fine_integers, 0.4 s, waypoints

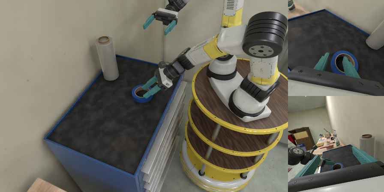R 451 -236 266, 71 69 -13, 70 -72 1, 110. L 566 -15 68, 74 -11 -67, -14 -99 0, 48. Camera 713 698 819, -13 -67 -73, -97 24 -5
45065,-23628,26552,-18932,-7800,-16750,11000,56588,-1548,6794,28106,-1971,12522,4778

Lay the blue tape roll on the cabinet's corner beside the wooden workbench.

45031,-23640,26564,-18927,-7810,-16760,11000,56800,-1628,6183,28107,-1969,12523,4778
